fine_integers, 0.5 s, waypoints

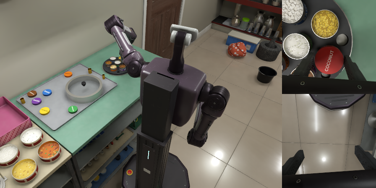R 364 -89 732, 0 0 -100, 0 100 0, 110. L 453 559 846, 9 13 -99, 84 -54 0, 64. Base. Camera -797 -281 1851, 65 36 -67, 51 -86 3
36407,-8857,73151,-1,-31395,33,11000,45336,55857,84593,-26878,-14614,-2137,6384,0,0,0

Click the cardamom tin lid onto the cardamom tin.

36349,-8868,73163,-2,-31406,16,11000,43737,57269,91237,-26754,-14809,-2135,6384,-2,4,-1
